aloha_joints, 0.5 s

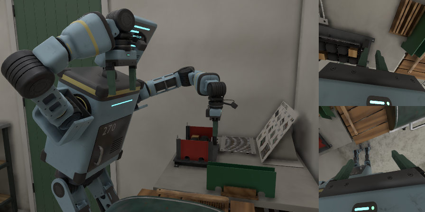R joints 158 54 -88 110 -47 115 -114, 325 -266 442, 0 0 -100, 0 -100 0, 110. L joints 134 37 -113 94 107 -81 59, 523 213 186, 0 0 -100, 14 -99 0, 22. Torso joints 452. Base. Camera 772 -968 532, -41 90 -18, 91 41 -2
[2.333, 0.653, -1.974, 1.641, 1.875, -1.407, 1.038, 0.20, 2.758, 0.946, -1.542, 1.924, -0.828, 2.011, -1.982, 1.00, 0.452, 0.000, 0.000, 0.000]

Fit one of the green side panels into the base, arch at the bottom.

[2.229, 0.277, -1.934, 1.237, 1.933, -1.408, 1.009, 0.20, 2.754, 0.948, -1.544, 1.926, -0.831, 2.008, -1.984, 1.00, 0.453, 0.000, 0.000, 0.000]
